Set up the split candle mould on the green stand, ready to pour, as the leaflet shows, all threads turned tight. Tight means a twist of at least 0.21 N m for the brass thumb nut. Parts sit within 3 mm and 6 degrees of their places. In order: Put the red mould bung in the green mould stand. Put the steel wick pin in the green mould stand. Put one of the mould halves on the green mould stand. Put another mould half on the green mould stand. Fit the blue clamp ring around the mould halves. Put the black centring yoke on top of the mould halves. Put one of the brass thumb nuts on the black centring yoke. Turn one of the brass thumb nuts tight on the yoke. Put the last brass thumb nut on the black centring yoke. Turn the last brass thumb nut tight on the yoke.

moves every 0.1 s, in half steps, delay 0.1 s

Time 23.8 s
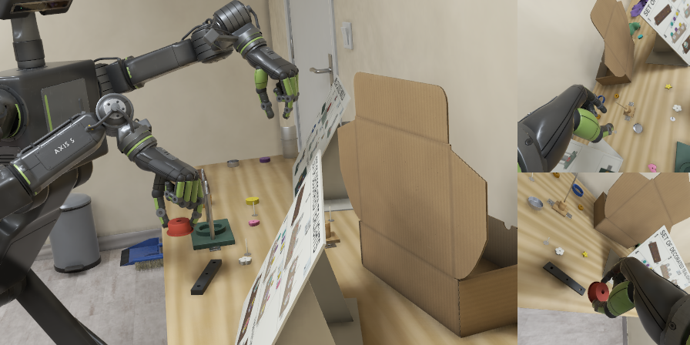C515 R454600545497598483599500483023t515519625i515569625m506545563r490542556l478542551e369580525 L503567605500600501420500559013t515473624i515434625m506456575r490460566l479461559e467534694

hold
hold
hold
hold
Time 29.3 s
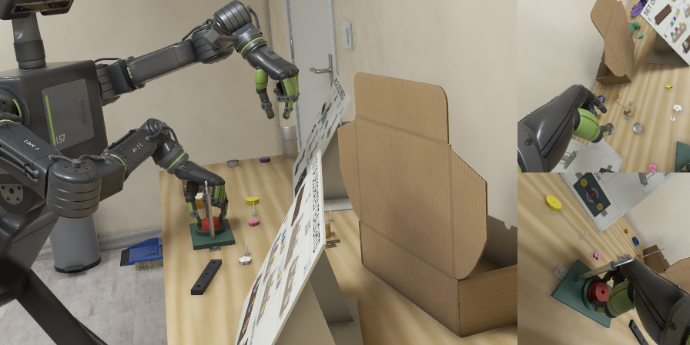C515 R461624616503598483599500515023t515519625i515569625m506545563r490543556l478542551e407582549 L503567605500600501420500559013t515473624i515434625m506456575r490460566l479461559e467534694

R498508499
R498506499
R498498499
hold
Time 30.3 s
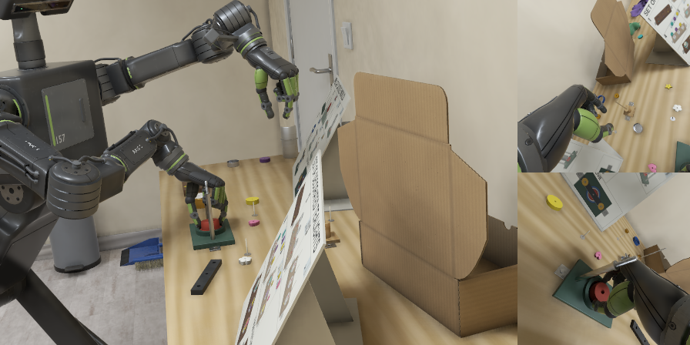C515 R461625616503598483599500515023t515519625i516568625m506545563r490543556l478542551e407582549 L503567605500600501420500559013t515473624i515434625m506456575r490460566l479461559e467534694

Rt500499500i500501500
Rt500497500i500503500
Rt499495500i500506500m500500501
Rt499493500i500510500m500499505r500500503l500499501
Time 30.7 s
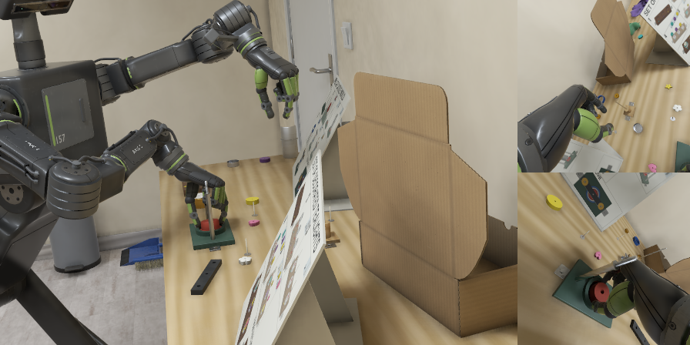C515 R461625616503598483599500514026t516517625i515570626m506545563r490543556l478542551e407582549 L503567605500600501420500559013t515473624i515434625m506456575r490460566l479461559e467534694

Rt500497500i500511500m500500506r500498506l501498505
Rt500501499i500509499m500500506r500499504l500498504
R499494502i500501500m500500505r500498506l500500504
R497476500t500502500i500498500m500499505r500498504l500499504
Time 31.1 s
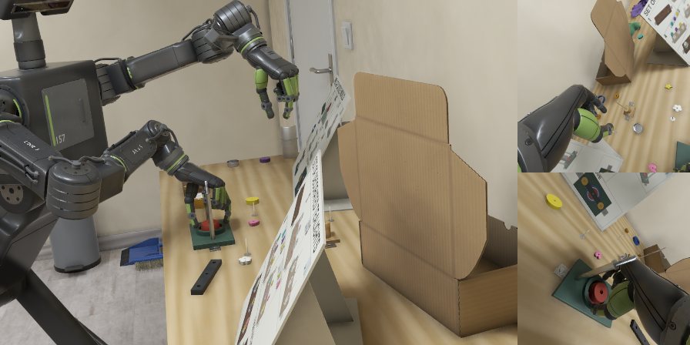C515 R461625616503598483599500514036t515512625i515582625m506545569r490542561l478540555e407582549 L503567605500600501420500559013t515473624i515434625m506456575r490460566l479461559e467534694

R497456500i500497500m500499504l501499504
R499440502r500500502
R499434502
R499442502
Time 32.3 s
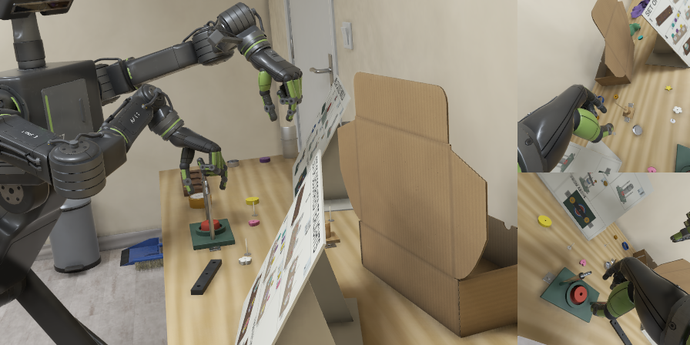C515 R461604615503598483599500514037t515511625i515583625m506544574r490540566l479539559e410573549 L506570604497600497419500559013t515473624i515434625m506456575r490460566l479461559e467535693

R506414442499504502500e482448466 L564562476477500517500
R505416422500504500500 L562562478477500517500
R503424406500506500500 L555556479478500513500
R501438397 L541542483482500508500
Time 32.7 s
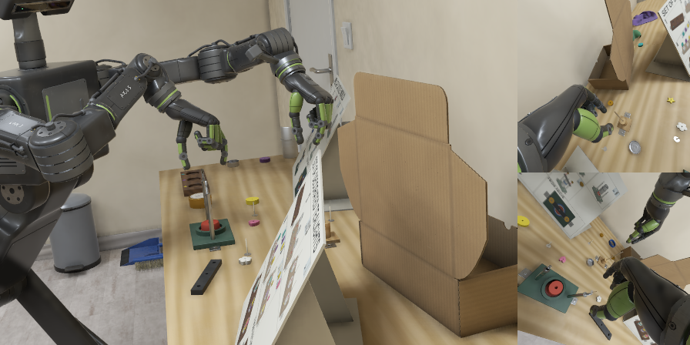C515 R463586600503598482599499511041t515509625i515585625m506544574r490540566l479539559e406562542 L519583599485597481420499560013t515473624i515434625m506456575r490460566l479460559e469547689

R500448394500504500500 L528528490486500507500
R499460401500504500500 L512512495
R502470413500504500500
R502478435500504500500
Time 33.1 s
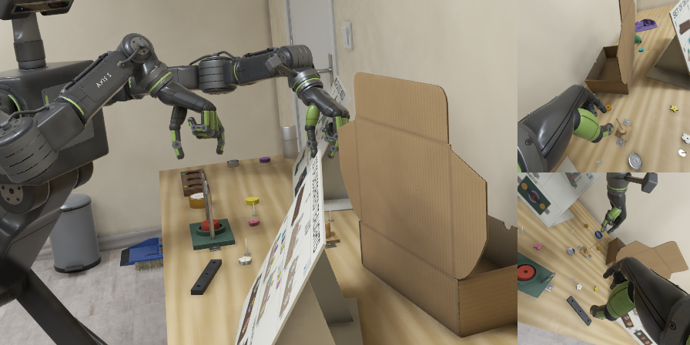C515 R463576577502598482600500508041t515509625i515585625m506544574r490540566l479539559e394558531 L524589596481594474420500560013t515473624i515434625m506456575r490460566l479460559e468553685

R501484456
R500490479
hold
hold
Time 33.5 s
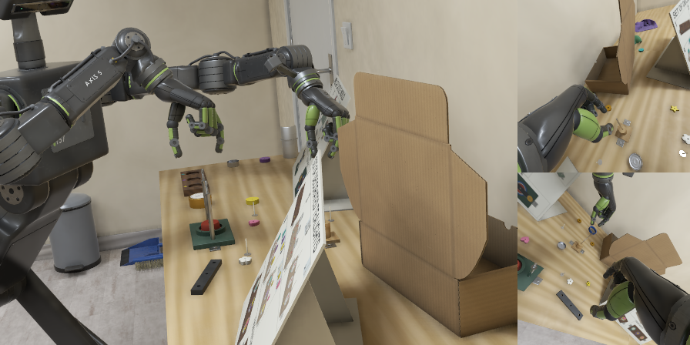C515 R464573569502598483600500507041t515509625i515585625m506544574r490540566l479539559e389557528 L524588596481595474420500560013t515473624i515434625m506456575r490460566l479460559e468553685

hold
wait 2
R499498504
L496496502
hold
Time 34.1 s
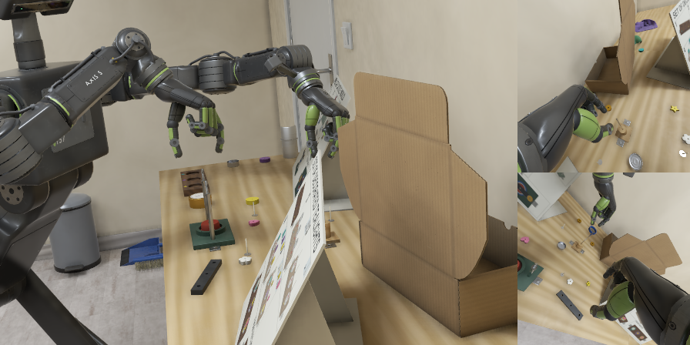C515 R464573569502598482600500507041t515509625i515585625m506544574r490540566l479539559e389557528 L524588596481595474420500560013t515473624i515434625m506456575r490460566l479460559e468553685

hold
hold
L492512491
L486526480
L486538482
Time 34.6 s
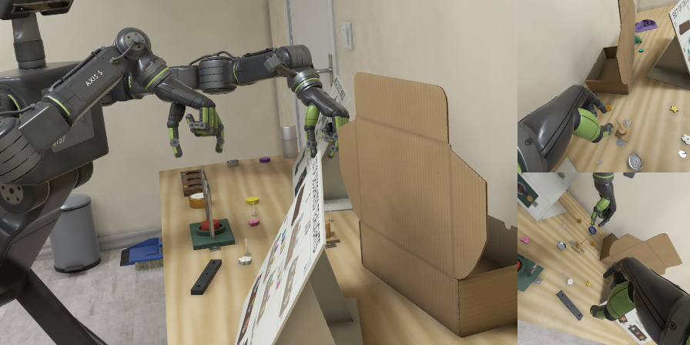C515 R464573569502598482600500506041t515509625i515585625m506544574r490540566l479539559e389557528 L524589595481595474420501560013t515473624i515434625m506456575r490460566l479460559e468554684

L492542491
L497540497
L499530502499500502500
L497514503
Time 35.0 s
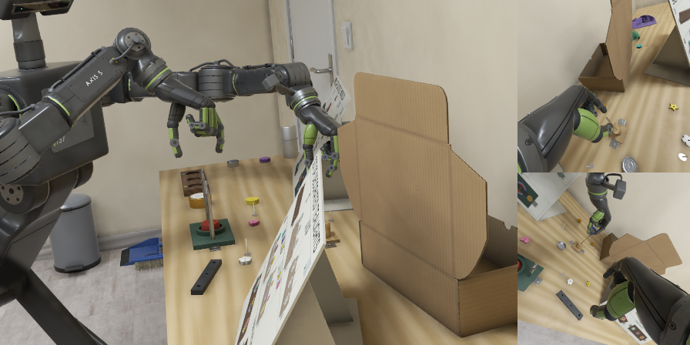C515 R464573569501598482600500506041t515509625i515585625m506544574r490540566l479539559e389557528 L522598592481595474420500560013t515473624i515434625m506456575r490460566l479460559e468559682

L497502503500500500500
L497498503
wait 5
L496498502t500494500i500504500
hold
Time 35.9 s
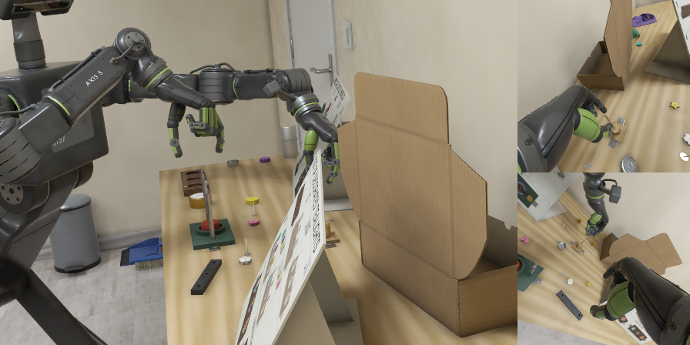C515 R464573569501598482600500506041t515509625i515585625m506544574r490540566l479539559e389557528 L522601592480594474420500560013t515473624i515434625m506456575r490460566l479460559e468560682

Li500504500
Lt500495500i500504500
Lt500496500i500504500
Lt500496500i500504500
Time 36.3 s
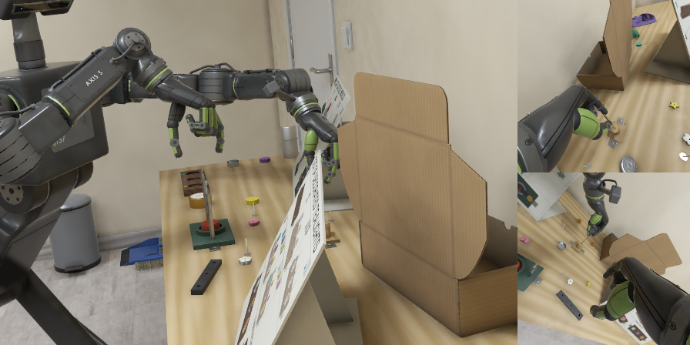C515 R464573569501598482600500506041t515509625i515585625m506544574r490540566l479539559e389557528 L522601592480594474420500560004t515467624i515439625m506456574r490460566l479460559e468560682

Lt500495500i501505500
Lt500495500i501505500
Lt500495500i501505500
Lt500499500i500502500
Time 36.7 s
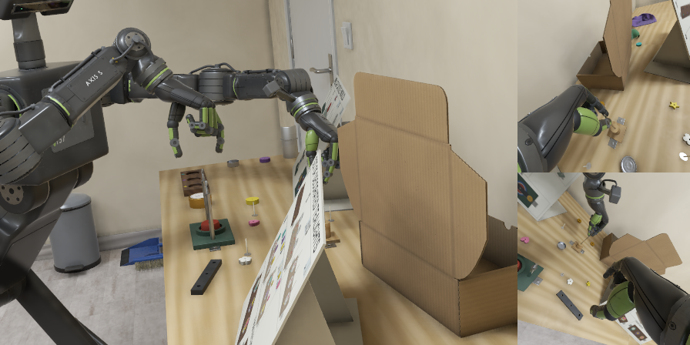C515 R464573569501598482600500506041t515509625i515585625m506544574r490540566l479539559e389557528 L522601592480594474420500560000t515461625i516444626m506456574r490460566l479460559e468560682

Lt500495498i500505498m500500499r500500499l500500499
Lt501492497i501507497m500500497r500500497l500500497
hold
Lt501491498i501508498m500500497r500500497
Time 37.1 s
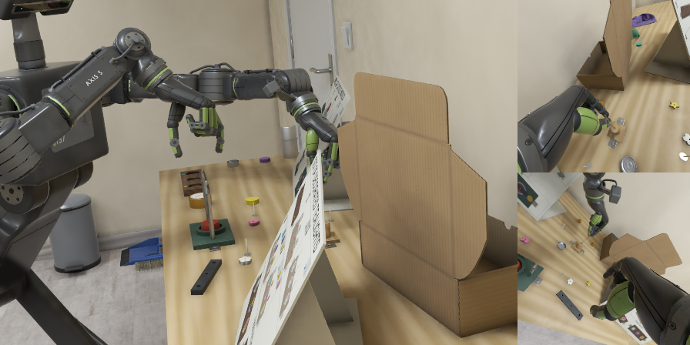C515 R464573569501598482600500506041t515509625i515585625m506544574r490540566l479539559e389557528 L522601592480594474420500560000t515460624i516445625m506456573r490460565l478460558e468560682

Lm500500497r500500497l501499498
Lm500500497l501499498
Lt501492497m500500497r500500497l501499498
Lm500500497l500500498
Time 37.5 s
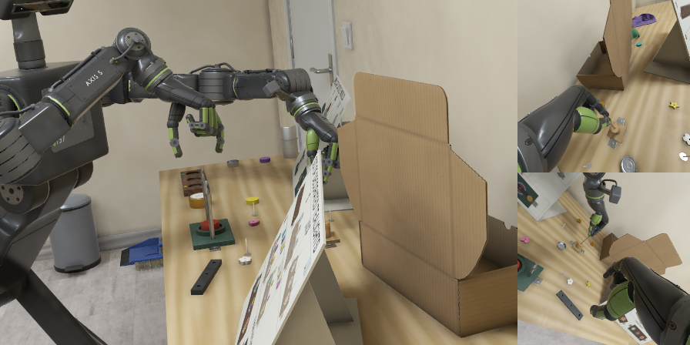C515 R464573569501598482600500506041t515509625i515585625m506544574r490540566l479539559e389557528 L522601592480594474420500560000t515459625i516445626m506456569r490460561l479460555e468560682

Lt501495498i501506498m500500497r500499498
Li501505498m500500499
Lr500499500l500500501
Lm500500501r500499501
Lm500500501
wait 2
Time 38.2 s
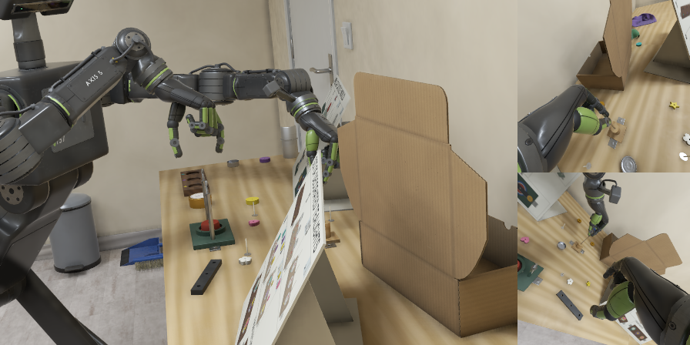C515 R464573569501598482600500506041t515509625i515585625m506544574r490540566l479539559e389557528 L522601592480594474420500560000t515460625i516445626m506456567r490458560l478460554e468560682

L499472504
L497442503e501464496
L492424503
L482420508
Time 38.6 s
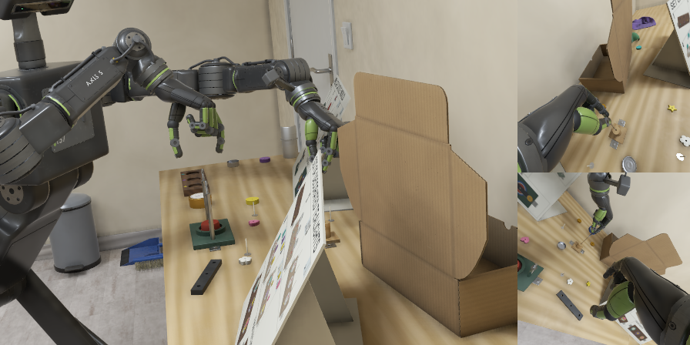C515 R464573569501598482600500506041t515509625i515585625m506544574r490540566l479539559e389557528 L522593592481594474420500560000t515460625i516445626m506456567r490458560l478459554e468556682

L457434521
L431456533
R499498504 L406478543501500498500
L391496548e503492585
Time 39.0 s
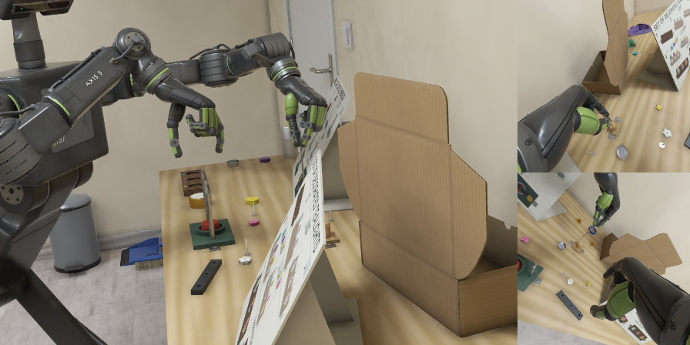C515 R464573569501598483600500506041t515509625i515585625m506544574r490540566l479539559e389557528 L510581597481595474420501559000t515460625i516445626m506456567r490458560l478459554e469550692

L384508550i501506498e498492578
L383514549502502501500t502493498i501507498
L385520548i501508498m500500499l500500499
L388522548t501492497i501508497r499500499
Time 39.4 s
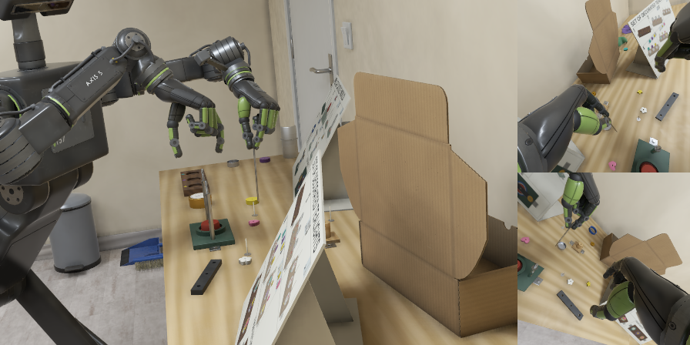C515 R464573569501598482600500506041t515509625i515585625m506544574r490540566l479539559e389557528 L485583607482595474420501560000t515460625i516445626m506456567r490458560l478459554e469548709

L397522545502500501500m500499498r499500498
L407520538l500499499
L430514529t501492498r500499499e495496517
L453508520502502501500e496492507
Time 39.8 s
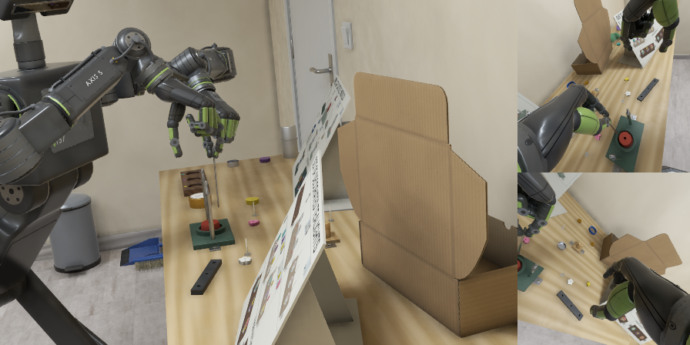C515 R464573569501598482600500506041t515509625i515585625m506544574r490540566l479539559e389557528 L464587616482595474420501559000t515460624i516446625m506455565r490458558l478459553e467550718

L475504510t501493498i501506498e499498502
Lt501495499i501504499m500501500l501501500e500500500
Lm500501501r500501501l501501501
L499498502i501505498m500501502r500501502
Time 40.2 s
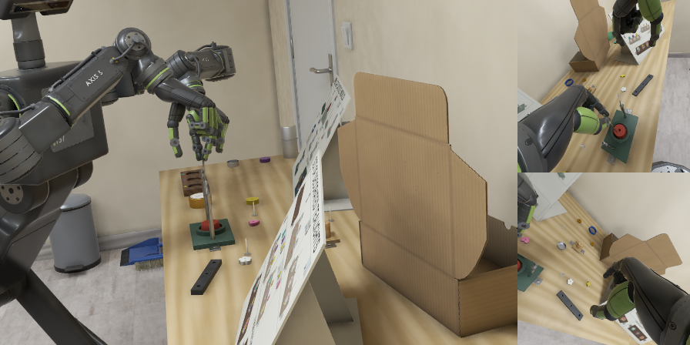C515 R464573569501598482600500506041t515509625i515585625m506544574r490540566l479539559e389557528 L460588618482595475420500560000t515460625i516445626m506456565r490457558l478459553e467549720

Lt501495498l500500502
hold
hold
hold
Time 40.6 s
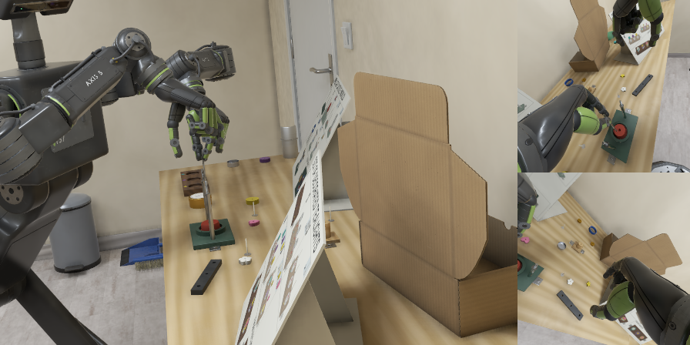C515 R464573569501598482600500506041t515509625i515585625m506544574r490540566l479539559e389557528 L460588618482595475420500560000t515460625i517445625m506456567r490458560l478459555e467549720

L497512503501500498500
L497526503
L497520503
hold
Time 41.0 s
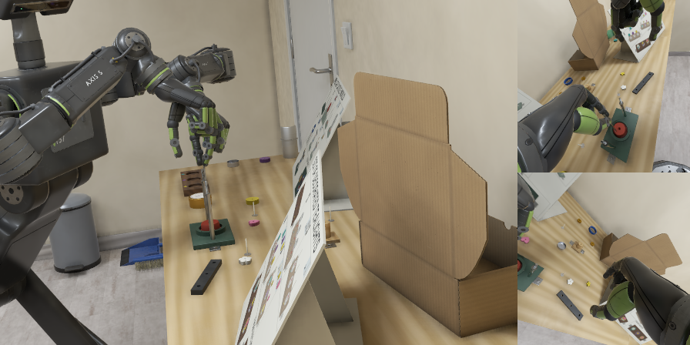C515 R464573569501598482600500506041t515509625i515585625m506544574r490540566l479539559e389557528 L460592618482595476420500560000t515460624i517445625m506456567r490458560l478459555e467551720

hold
hold
hold
hold
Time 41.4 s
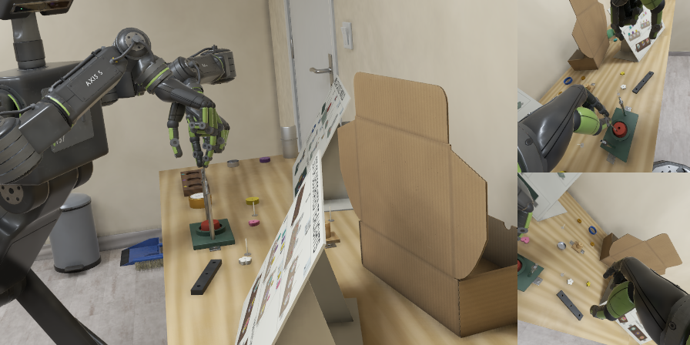C515 R464573569501598482600500506041t515509625i515585625m506544574r490540566l479539559e389557528 L460592618482595476420500560000t515460624i517445625m506456567r490458560l478459555e467551720

hold
hold
hold
L498498499
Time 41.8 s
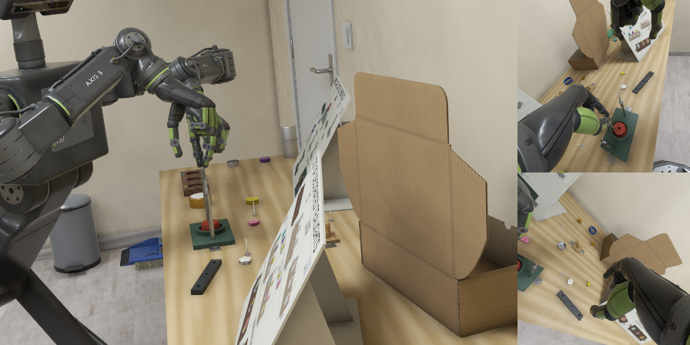C515 R464573569501598482600500506041t515509625i515585625m506544574r490540566l479539559e389557528 L460592618482595476420500560000t515460624i517445625m506456567r490458560l478459555e467551720

hold
hold
hold
L498498499
